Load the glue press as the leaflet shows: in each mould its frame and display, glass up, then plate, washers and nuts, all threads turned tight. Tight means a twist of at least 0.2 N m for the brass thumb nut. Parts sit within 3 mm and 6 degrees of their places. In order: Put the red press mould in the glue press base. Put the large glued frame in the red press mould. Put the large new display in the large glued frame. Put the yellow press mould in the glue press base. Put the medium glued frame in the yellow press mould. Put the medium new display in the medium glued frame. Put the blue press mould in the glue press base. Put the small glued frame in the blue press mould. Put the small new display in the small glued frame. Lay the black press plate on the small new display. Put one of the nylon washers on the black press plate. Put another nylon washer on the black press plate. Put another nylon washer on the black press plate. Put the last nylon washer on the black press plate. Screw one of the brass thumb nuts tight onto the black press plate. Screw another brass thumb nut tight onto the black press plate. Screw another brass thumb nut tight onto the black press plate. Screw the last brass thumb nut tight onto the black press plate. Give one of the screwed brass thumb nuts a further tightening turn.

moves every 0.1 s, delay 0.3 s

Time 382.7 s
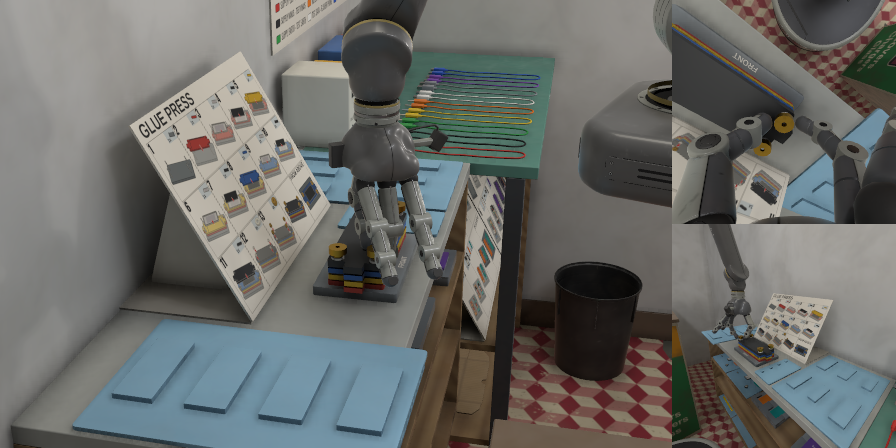C523 R511635546500600500543500410029t500473676i530625657m500525678r470625657e557478547

R500500501500469500500
R500500500500484500500
R500499500500496500500
hold
hold
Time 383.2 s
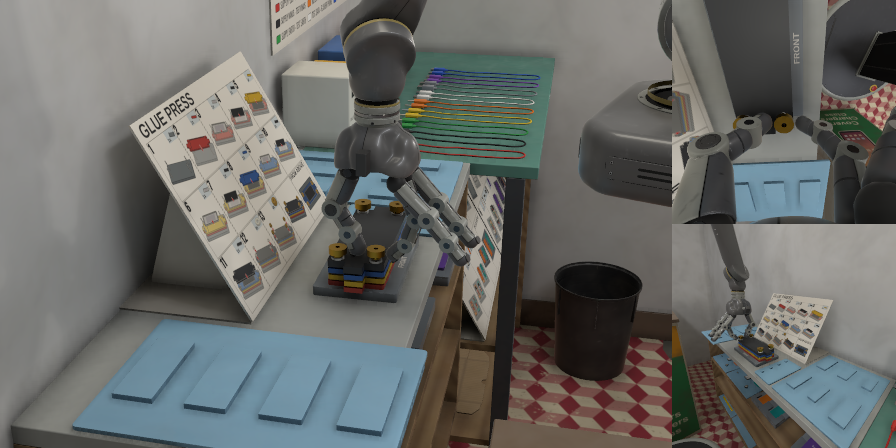C523 R511635546500600500595500467029t500473676i530625657m500525678r470625657e557479555

R501500499500502500500t500504500m500495500
Rt500505500m500494500
R500500500500502500500m500494500
R500500501500505500500t500502500m500495500
R500500500500515500500t500507497i500498501m500488495r500497503
